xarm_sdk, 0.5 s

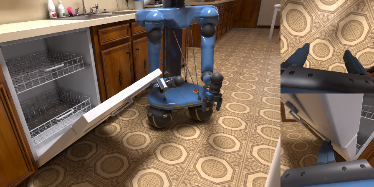R 369 -353 487, 5 -99 -9, -91 -9 42, 0. L 494 47 330, 0 -8 -100, 2 100 -8, 94. Camera 1552 -645 1024, -89 18 -42, 22 97 -5
right.set_servo_cartesian([368.8, -353.0, 486.6, 102.6, -64.8, -8.4])
right.set_gripper_position(0)
left.set_servo_cartesian([493.8, 46.7, 330.0, -175.3, 0.2, 178.6])
left.set_gripper_position(850)

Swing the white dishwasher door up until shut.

right.set_servo_cartesian([303.8, -426.9, 573.5, 86.9, -65.7, -4.4])
right.set_gripper_position(3)
left.set_servo_cartesian([494.0, 46.4, 330.6, -175.4, 0.3, 178.5])
